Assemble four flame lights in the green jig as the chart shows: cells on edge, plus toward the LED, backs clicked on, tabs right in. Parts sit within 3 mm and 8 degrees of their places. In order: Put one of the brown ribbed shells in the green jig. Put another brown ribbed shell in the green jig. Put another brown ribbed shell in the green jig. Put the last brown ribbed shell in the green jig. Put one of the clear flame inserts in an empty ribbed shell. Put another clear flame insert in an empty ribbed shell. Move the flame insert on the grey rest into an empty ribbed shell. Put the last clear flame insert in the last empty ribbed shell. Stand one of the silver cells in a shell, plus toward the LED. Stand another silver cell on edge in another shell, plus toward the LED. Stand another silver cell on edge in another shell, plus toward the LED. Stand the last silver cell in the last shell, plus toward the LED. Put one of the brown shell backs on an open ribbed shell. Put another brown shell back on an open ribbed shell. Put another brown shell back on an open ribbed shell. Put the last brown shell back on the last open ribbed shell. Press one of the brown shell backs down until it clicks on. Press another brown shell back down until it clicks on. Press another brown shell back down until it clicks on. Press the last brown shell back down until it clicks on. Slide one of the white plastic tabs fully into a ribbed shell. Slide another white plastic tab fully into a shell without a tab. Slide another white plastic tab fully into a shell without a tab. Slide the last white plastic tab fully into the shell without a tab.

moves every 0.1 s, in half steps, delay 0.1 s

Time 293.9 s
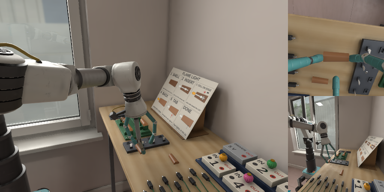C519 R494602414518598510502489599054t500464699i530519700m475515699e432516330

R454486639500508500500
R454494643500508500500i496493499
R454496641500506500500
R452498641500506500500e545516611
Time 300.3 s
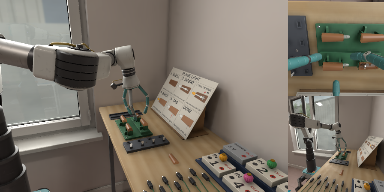C519 R489596465516598506514491599068t500460700i535520700m465521700e451520372

R588498386
R588500388500504498500
R590500387502504498500
R586512390
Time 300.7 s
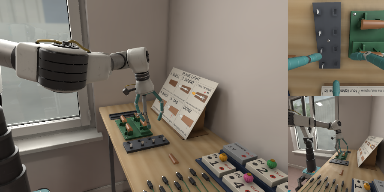C519 R505596444518598506516491598069t500459700i535520700m465521700e448518359

R583526392
R578544399499502496500e486510474
R571558408e492514487
R557560426499504496500
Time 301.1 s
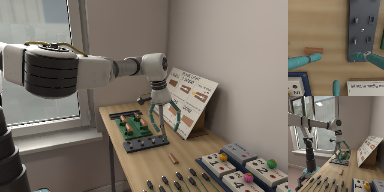C519 R520600425518598507517490598069t500459700i535520700m465521700e445519352

R541552446
R524536469
hold
hold
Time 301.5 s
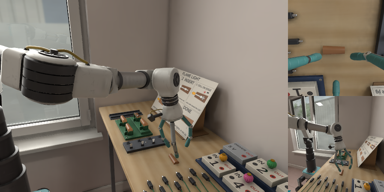C519 R529610414519598507519490598069t500459700i535520700m465521700e444522352

R498498500
hold
hold
R496506501
R496518501
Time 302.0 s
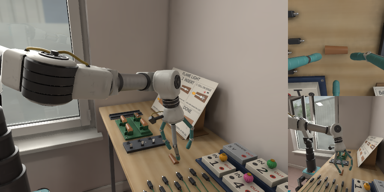C519 R529611414520598506519490598069t500459700i535520700m465521700e444522352

R496530501
R496532501
R496526501
hold
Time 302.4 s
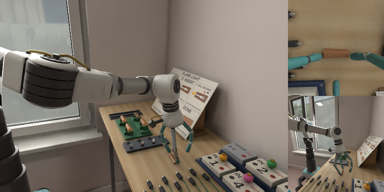C519 R529615414520598506519490598069t500459700i535520700m465521700e444524353

hold
hold
Rt500503500i497499500m503498500
Rt500505500i496498500m505497500
Rt500505500i496498500
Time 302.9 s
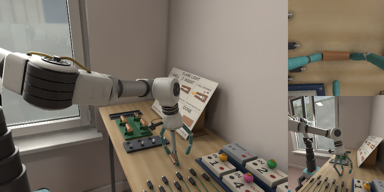C519 R529617414520598507519490598068t500460700i535520700m466520700e444525353

Rt500505500i496497500m504497500
Rt500501500i499499500
Rt500504499i494496499m505497498
R496492503
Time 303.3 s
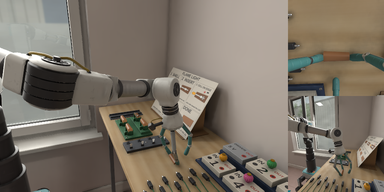C519 R529617414520598507519490598058t500464700i532519700m471517700e444525353

R495472507t500505499i494495499m504498499
R490446515
R480418535500498500500i495494499
R469402557e511464507
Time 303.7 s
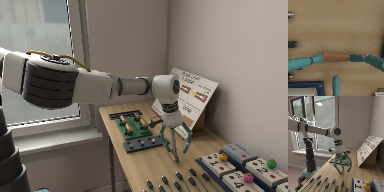C519 R529614415520598506519490598053t500465699i530520700m476514698e444524352

R457402584e514462518
R447416604
R439444619500498500500
R434470628
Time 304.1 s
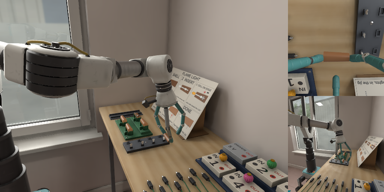C519 R523598427520598507518489598053t500465699i530519700m476514698e446518354

R431486634500498500500e521504568
R429494636e523506580
R431496636500498500500e519506584
R431498634e515510587
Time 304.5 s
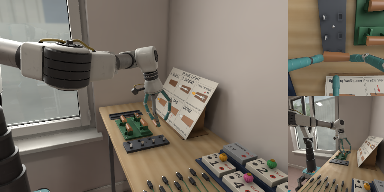C519 R511594450520598507517490598053t500465699i530519700m476514698e450518366

R431500634500498500500i496493499e512510593
R431504632e509512598
R434510628500498500500e505512600
R439514617
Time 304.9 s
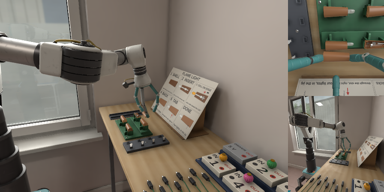C519 R500595473520598507516490598053t500465699i531519700m476514698e453519382

R450516593502498500500
R462514567
R477508539
hold
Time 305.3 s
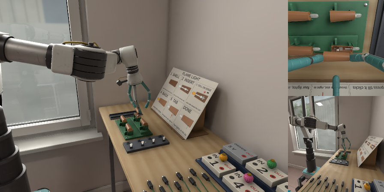C519 R491598491520598507515490598053t500465699i531519700m476514698e452522397

R497498504
hold
hold
R498516500500498500500
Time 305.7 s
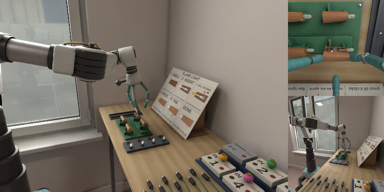C519 R490598493520598508515489598053t500465699i531519700m476514698e452522398

R498532500
R498536500498498500500
R498526500
hold
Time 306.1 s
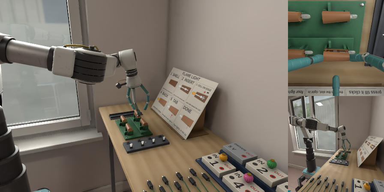C519 R490603493519598508514489598053t500465699i531519700m476514698e452524399

hold
hold
Ri496494499
Rt500502500i498497500
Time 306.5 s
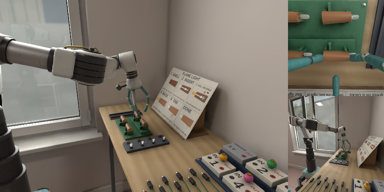C519 R490604493519598507514490598053t500465699i531519700m476514698e451525399

Rt500499500i501500500
Rt500499500i501500500m499501500
Rt500498500i502501500m498501500
Rt500498500i502501500m497502500
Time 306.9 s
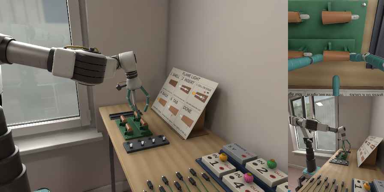C519 R490604493519598507514490598055t500464699i532520700m476514698e451525399

Rt500496500i503502500m496502500
Rt500494500i505502500m490506501
Rt500496500i503501500m490505501
Rm493504501
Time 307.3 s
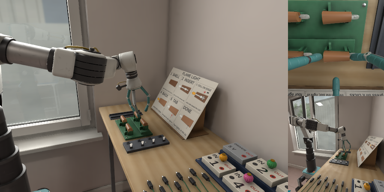C519 R490604492519598507514490598065t500459699i535522700m470517699e451525399

hold
R498484502
R498466502
R498462502
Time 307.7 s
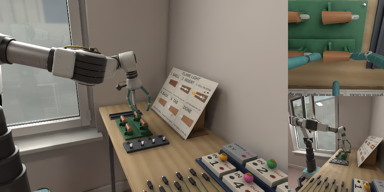C519 R490604493519598507514490598072t500457699i537522700m464521700e451525399

R496474501
hold
hold
hold
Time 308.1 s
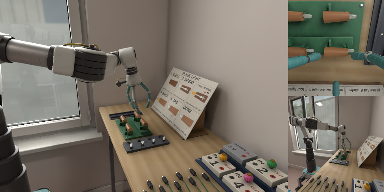C519 R490599493519598507514490598072t500457699i537522700m463521700e452523399

R496494499495484505500
R492490499489466511500
R490484497484446518500
R487482496483432522500e500472530
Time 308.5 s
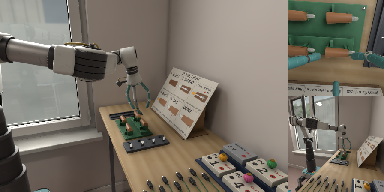C519 R489599492516598506506493600072t500457699i537522700m463521700e452522400

R487482496487436522500e500472530
R490484497490448517500
R492490499493468511500
hold
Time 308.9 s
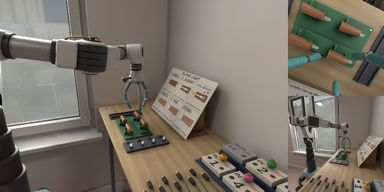C519 R487596491502600501470500595072t500457699i537522700m463521700e452517404

hold
R496496501500498500500
hold
hold
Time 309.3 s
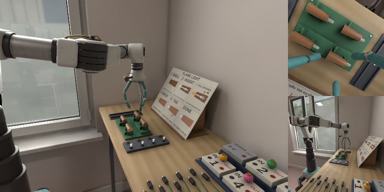C519 R486596491500600500464500593072t500457699i537522700m463521700e452517406

Rt500501500
Rt500512504i495497504m505497504
Rt500547505i483493509m515491509
Rt500579496i468487511m529482511
